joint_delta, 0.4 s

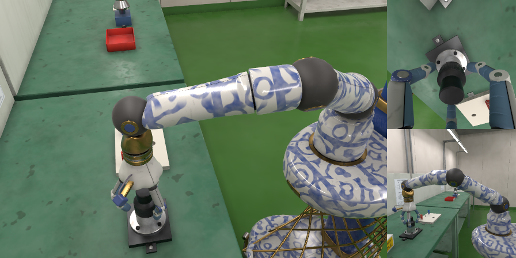R joints -28 56 -55 68 44 77 48, 635 4 929, 0 0 -100, 31 -95 0, 69, tips 0 -42 147, 37 21 146, -37 21 146. Torso joints 497. Camera 728 509 1559, -30 -71 -63, -92 40 -1

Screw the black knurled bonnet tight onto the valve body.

R536466590501424470040501t500500500i501500500m500500500 T501
